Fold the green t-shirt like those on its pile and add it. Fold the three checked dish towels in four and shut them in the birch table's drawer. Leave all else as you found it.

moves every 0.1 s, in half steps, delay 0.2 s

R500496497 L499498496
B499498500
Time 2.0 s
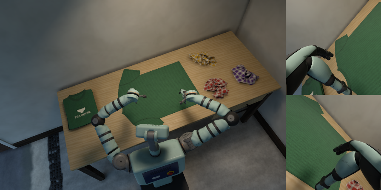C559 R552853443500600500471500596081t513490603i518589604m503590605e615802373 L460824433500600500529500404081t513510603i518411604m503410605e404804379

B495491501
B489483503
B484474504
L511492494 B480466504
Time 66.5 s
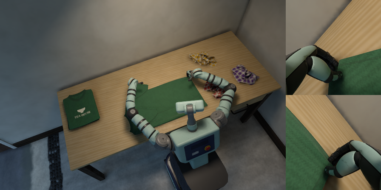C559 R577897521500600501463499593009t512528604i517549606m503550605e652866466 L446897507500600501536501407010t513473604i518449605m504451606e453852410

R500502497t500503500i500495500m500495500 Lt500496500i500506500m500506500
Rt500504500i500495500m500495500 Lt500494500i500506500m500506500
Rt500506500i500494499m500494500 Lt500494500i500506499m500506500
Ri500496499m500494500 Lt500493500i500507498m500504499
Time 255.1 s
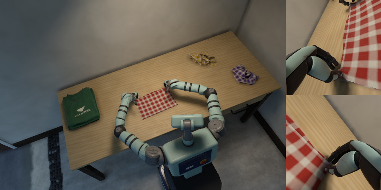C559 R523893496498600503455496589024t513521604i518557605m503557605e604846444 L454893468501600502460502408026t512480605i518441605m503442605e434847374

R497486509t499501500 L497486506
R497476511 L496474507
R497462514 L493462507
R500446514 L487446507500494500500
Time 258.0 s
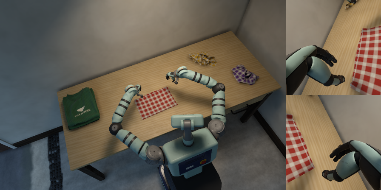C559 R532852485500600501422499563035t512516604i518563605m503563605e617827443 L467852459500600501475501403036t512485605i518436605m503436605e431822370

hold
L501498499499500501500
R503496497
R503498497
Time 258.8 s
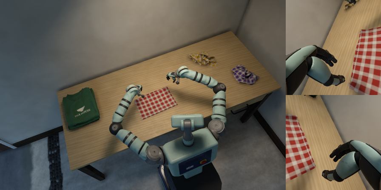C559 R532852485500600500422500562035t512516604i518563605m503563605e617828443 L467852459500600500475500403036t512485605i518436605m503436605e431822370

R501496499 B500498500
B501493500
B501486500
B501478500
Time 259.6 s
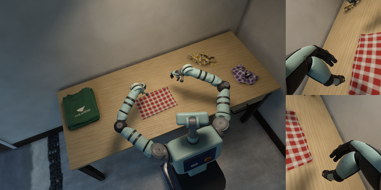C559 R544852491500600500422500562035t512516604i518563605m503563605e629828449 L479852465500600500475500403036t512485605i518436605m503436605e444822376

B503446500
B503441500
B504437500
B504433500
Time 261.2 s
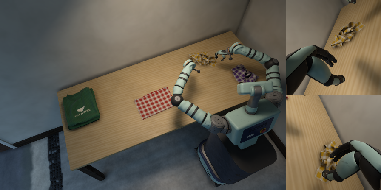C559 R645852538500600500421500562035t512516604i518563605m503563605e727828496 L580852512499600500476500403036t512485605i518436605m503436605e542822421

B502469500
B502476500
B501484500
B500491500
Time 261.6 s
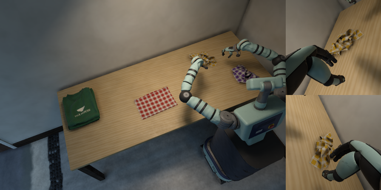C559 R656852543500600500421500562035t512516604i518563605m503563605e740827502 L591852517499600500476500403036t512485605i518436605m503436605e555822427

hold
hold
hold
hold
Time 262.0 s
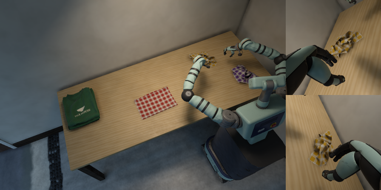C559 R657852543500600500421500562035t512516604i518563605m503563605e742827502 L592852517500600500476500403036t512485605i518436605m503436605e557822428

hold
hold
hold
hold
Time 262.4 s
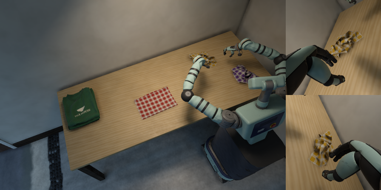C559 R658852544500600500421500562035t512516604i518563605m503563605e742828502 L593852517500600500476500403036t512485605i518436605m503436605e557822428

hold
B500501499
R500498500 B500502498
R497496500500498500500 L499498496500498500500 B499503497
R494496500 B499504495
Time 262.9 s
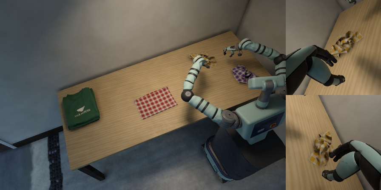C559 R658852544500600500421500562035t512516604i518563605m503563605e742828502 L593852517500600500475500403036t512485605i518436605m503436605e557822429

R496496499500498500500 L499496496500498500500 B499506494
R496496501500496500500 L499496496500496500500 B499507493
R493498504 L497496494 B498508491
R494496506500496500500 L497496494500496500500 B498509490
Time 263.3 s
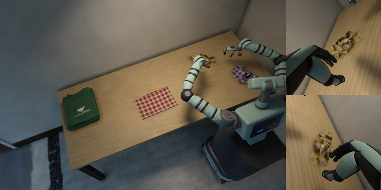C559 R657852543500600500421500562035t512516604i518563605m503563605e741828500 L592852517500600500476500403036t512485605i518436605m503436605e555822429

R493496504501496501500 L497496494500496500500 B498510489
R492496506501496501500 L497496494500496500500 B498511488
R492498506501494499500 L497498494500494500500 B498512486
R490496507501494499500 L496498496500494500500 B498513486
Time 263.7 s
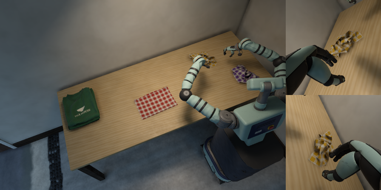C559 R657852543499600500421500562035t512516604i518563605m503563605e739828496 L592852517500600500476499403036t512485605i518436605m503436605e553821430

R490496507500494500500 L494496494500494500500 B498514485
R490496507500494500500 L494496494501494499500 B497514484
R489496509500494500500 L496496493501494501500 B497515484
R489496509501494501500 L497496492501494501500 B497515483
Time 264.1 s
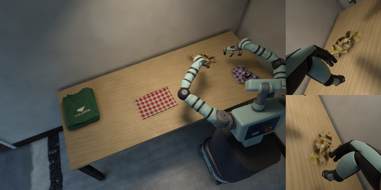C559 R658852544500600500421500562035t512516604i518563605m503563605e735829491 L592852518500600500476500403036t512485605i518436605m503436605e549821432

R489496509501494501500 L494498492500492500500 B497516483
R489498509500492500500 L494498494500492500500 B497516483
R489498509500492500500 L494496494500494500500 B497516482
R487498510500494500500 L494496494500494500500 B497516482
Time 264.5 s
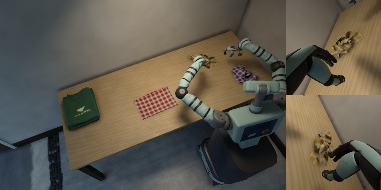C559 R658852544500600500421500562035t512516604i518563605m503563605e731829486 L592852517499600500476500403036t512485605i518436605m503436605e545820434

R489496509500494500500 L496496493500492500500 B497517482
R489496509503492500500 L496496493500492500500 B497517482
R489496509503492500500 L494498494500494500500 B497516482
R487496507500494500500 L494498494500494500500 B497515483
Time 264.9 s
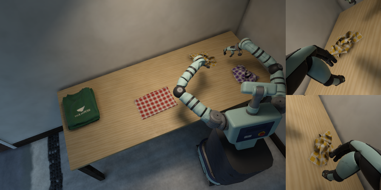C559 R658852544500600499421500562035t512516604i518563605m503563605e726830480 L593852517500600500476500403036t512485605i518436605m503436605e541819437

R489496509500494500500 L496498493500494500500 B498515483
R492498509500494500500 L497496494500494500500 B498515484
R492498509500494500500 L496498496500494500500 B497515484
R489496506500494500500 L496498493500494500500 B497514485
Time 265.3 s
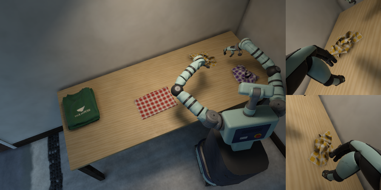C559 R658852544500600500421500562035t512516604i518563605m503563605e720829475 L593852518500600500475500403036t512485605i518436605m503436605e538819440

R492494503501496501500 L497494492500494500500 B498513486
R493496504501496501500 L497494494500494500500 B498512487
R494500506500496500500 L499498496500496500500 B498511488
R494498506501496499500 L499498496500496500500 B498510489
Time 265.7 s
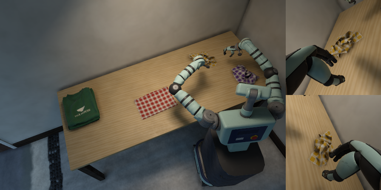C559 R658852544500600500422500562035t512516604i518563605m503563605e714829471 L593852518500600500475500403036t512485605i518436605m503436605e535818442

R494496503501496499500 L499496496500496500500 B498509490
R496496501500496500500 L499496496501496501500 B498507492
R497496500 L499496496 B499506493
R500496500501498501500 L501496496500498500500 B499506494
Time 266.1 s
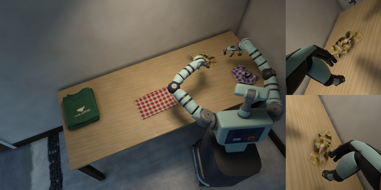C559 R658852544500600500422500562035t512516604i518563605m503563605e710828468 L593852518500600500475500403036t512485605i518436605m503436605e533818444

R500498500 B499505495
R499498499500498500500 B500503497
B500501498
hold
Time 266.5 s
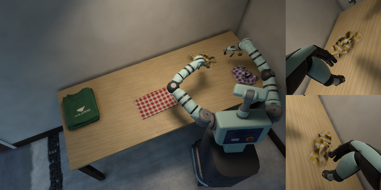C559 R658852544500600500422500562035t512516604i518563605m503563605e708828467 L593852518500600500475500403036t512485605i518436605m503436605e532818445

L503496497
hold
L500496497500498500500
R499498496
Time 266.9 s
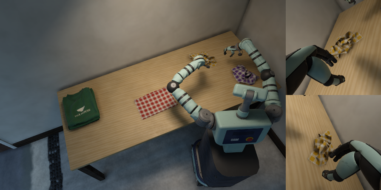C559 R658852544500600500422500562035t512516604i518563605m503563605e708828467 L593852518500600500475500403036t512485605i518436605m503436605e532818445

hold
hold
R501498496
R501508496e490516504 L501506499e503518508
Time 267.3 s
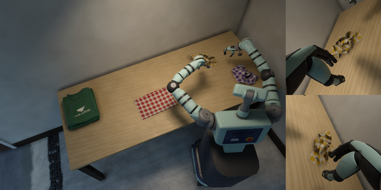C559 R658852544500600500422500562035t512516604i518563605m503563605e708828467 L593852518500600500476500403036t512485605i518436605m503436605e532818445

R501526499e493544513 L500524500e500540514
R500544500497500500500e499566518 L500544503497500500500e497558520
R500556503e506578523 L500554503e496568521
R501556501e510580521 L501556501e493570521
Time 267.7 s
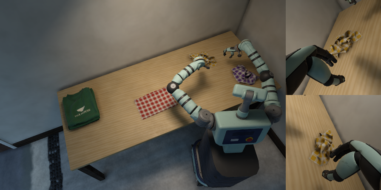C559 R658859544500600499421501562035t512516604i518563605m503563605e708837469 L593858518500600499475499403036t512485605i518436605m503436605e531825447

R503542497e510570518 L501544499e493562518
R501528493e509558520 L500530494e494552517
R501528493e509558520 L500528494e496554518
R500532494e509558520 L501532496e496556518
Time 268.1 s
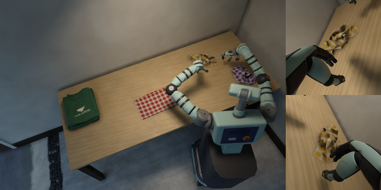C559 R658870545500600499422501562035t512516604i518563605m503563605e712852473 L593870519500600499476499403036t512485605i518436605m503436605e529838451

R501528496e509552520 L501528496e496552518
R500512494501500501500e509542520 L500514494501500501500e497544517
R501492493503500500500e504520513 L501494493503500500500e500524511
R501486493
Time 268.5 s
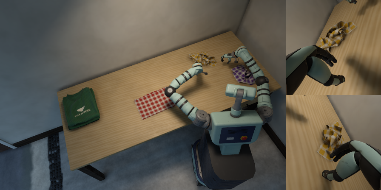C559 R658877544500600499422500562035t512516604i518563605m503563605e715864477 L593876518499600499475499403036t512485605i518436605m503436605e528849454

hold
hold
hold
R482510504499508501500 L496504530500488500500t500499500i500501500m500501500
